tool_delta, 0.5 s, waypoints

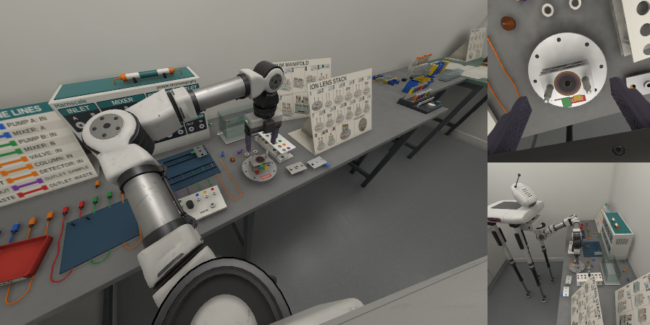R 62 371 455, 0 100 1, 92 0 40, 89. Base. Camera 506, 0 71 70, 100 0 0

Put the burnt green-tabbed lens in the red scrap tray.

R489496502500499500500 B500500500
